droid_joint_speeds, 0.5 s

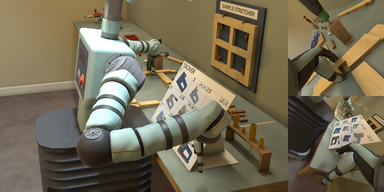R joints -41 61 51 126 145 -101 -34, 221 -420 141, 0 0 -100, 34 94 -1, 81, tips 13 -10 103, 18 89 104, 3 90 105. L joints 39 68 -23 40 60 -77 95, 451 753 24, 0 0 -100, 0 -100 0, 52, tips 13 -7 104, 17 -72 106, 3 -72 105. Torso joints 211. Base. Camera -181 -1213 693, 26 89 -37, 96 -28 0

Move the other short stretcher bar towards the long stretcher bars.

[0.00, 0.00, 0.00, 0.00, 0.00, 0.00, 0.00, 0.00, 0.000, 0.000, 0.000, 0.000, 0.000, 0.000, 0.000, 0.000, 0.000, 0.02, -0.04, -0.02, -0.07, -0.03, 0.06, -0.03, 0.41, 0.000, -0.008, 0.001, 0.000, 0.005, 0.000, 0.000, 0.006, 0.000, 0.000, 0.000, 0.000, 0.000]
